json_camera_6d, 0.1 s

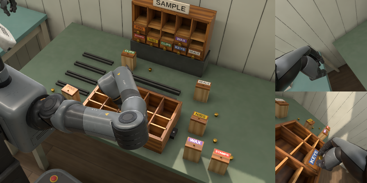R 0 124 1299, 4 69 72, 90 29 -33, 14, tips 17 32 124, 25 63 125, 6 62 124, -14 43 56. L -660 -416 1616, 0 68 73, -34 69 -64, 20, tips 17 -29 124, 25 -65 125, 6 -65 124, -13 -40 66. Base. Camera 1164, 0 -68 -73
{"right": {"position": [0.000, 0.124, 1.299], "rotation": [0.437, -0.659, 0.612, 0.899, 0.291, -0.329], "gripper": 0.014, "thumb": [0.017, 0.032, 0.124], "index": [0.025, 0.063, 0.125], "middle": [0.006, 0.062, 0.124], "ring": [-0.014, 0.043, 0.056]}, "left": {"position": [-0.660, -0.416, 1.616], "rotation": [0.941, 0.247, -0.233, -0.339, 0.691, -0.638], "gripper": 0.020, "thumb": [0.017, -0.029, 0.124], "index": [0.025, -0.065, 0.125], "middle": [0.006, -0.065, 0.124], "ring": [-0.013, -0.040, 0.066]}, "base": [0.000, 0.000, 0.000]}

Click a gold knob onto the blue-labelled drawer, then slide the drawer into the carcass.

{"right": {"position": [0.000, 0.125, 1.299], "rotation": [0.437, -0.658, 0.613, 0.899, 0.291, -0.329], "gripper": 0.027, "thumb": [0.017, 0.025, 0.124], "index": [0.026, 0.068, 0.125], "middle": [0.006, 0.068, 0.124], "ring": [-0.014, 0.042, 0.061]}, "left": {"position": [-0.660, -0.416, 1.615], "rotation": [0.941, 0.247, -0.233, -0.339, 0.692, -0.638], "gripper": 0.020, "thumb": [0.017, -0.028, 0.124], "index": [0.025, -0.066, 0.125], "middle": [0.006, -0.065, 0.124], "ring": [-0.013, -0.041, 0.066]}, "base": [0.000, 0.000, 0.000]}
